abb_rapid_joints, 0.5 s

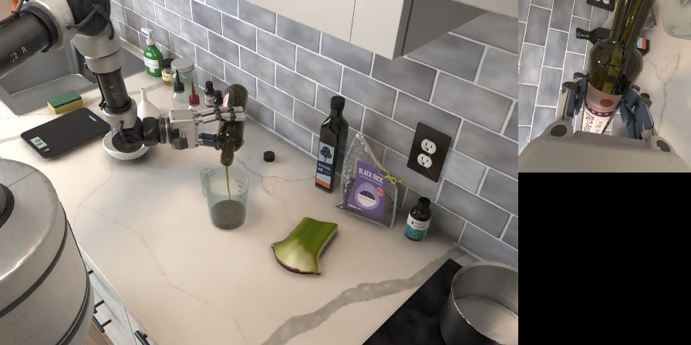R joints -16 78 97 56 -82 87, 630 -50 1084, 77 -64 -9, -5 8 -100, 60. Torso joints 307. Camera -92 -678 1738, 61 47 -64, 61 -79 0
MoveAbsJ [-15.7,77.9,97.2,55.9,-82.1,87.5], vmax, fine, tool0;
g_MoveTo 60.0;
Set_torso [306.8];

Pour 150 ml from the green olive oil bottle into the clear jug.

MoveAbsJ [-15.8,77.6,97.5,55.8,-82.6,88.7], vmax, fine, tool0;
g_MoveTo 49.6;
